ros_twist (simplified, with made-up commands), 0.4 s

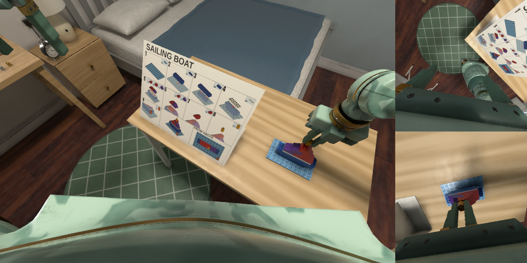R 350 -350 132, 0 0 -100, -49 -87 0, 15. L 415 329 379, 0 0 -100, 0 -100 0, 110. Base. Camera 139 -21 561, 47 4 -88, 5 -100 -2

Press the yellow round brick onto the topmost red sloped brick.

right_twist: {linear: {x: 0.002, y: 0.000, z: -0.015}, angular: {x: 0.00, y: 0.01, z: 0.01}}
right_gripper: {position: 0.000}
left_twist: {linear: {x: 0.000, y: 0.000, z: 0.000}, angular: {x: 0.00, y: 0.00, z: 0.00}}
left_gripper: {position: 0.110}
cmd_vel: {linear: {x: 0.000, y: 0.000}, angular: {z: 0.000}}
